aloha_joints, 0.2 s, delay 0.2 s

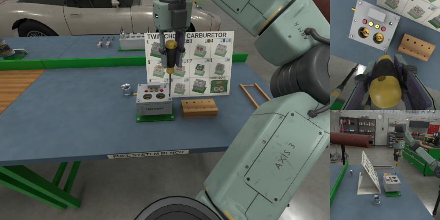R joints 41 119 -62 89 121 -115 -155, 652 93 1131, 0 0 -100, 61 -79 0, 30. Torso joints 600. Base. Head 13 45. Camera 236 18 1333, 69 15 -70, 22 -98 0
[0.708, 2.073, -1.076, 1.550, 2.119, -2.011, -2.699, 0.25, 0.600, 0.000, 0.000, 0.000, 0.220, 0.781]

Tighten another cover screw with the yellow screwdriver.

[0.722, 2.061, -1.079, 1.581, 2.124, -2.000, -2.653, 0.19, 0.601, 0.000, 0.000, 0.000, 0.219, 0.781]
